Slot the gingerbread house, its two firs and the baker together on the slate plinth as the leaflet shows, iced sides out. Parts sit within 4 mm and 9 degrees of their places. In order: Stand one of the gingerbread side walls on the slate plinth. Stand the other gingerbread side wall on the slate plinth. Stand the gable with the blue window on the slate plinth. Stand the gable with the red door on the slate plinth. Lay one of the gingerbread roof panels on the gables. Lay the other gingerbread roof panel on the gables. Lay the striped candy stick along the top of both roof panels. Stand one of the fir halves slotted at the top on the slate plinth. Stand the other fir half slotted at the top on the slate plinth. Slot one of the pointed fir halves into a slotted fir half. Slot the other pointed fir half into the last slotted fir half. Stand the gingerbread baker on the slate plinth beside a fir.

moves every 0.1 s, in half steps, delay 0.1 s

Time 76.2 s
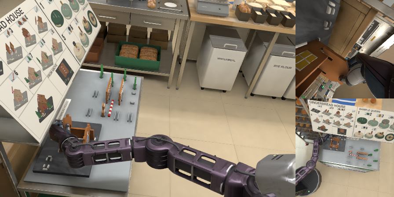C539 R439676417505521598400503504003t513531604i520547605m506547605r491536547l482535543e526652375

R500512496
R500504498
hold
hold
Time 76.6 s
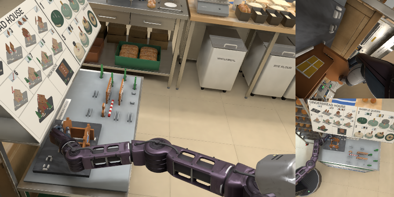C539 R439680417505520598400503504003t513531604i520547605m506547605r491536547l482535543e526654373

hold
R502508496500498502500
R502518496500496502500
R502526496
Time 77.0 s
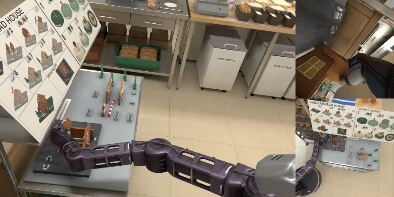C539 R439681417504521598400503503003t513531604i520547605m506547605r491536547l482535543e526654373

R502524498500498500500
R500520498
R500512498
hold
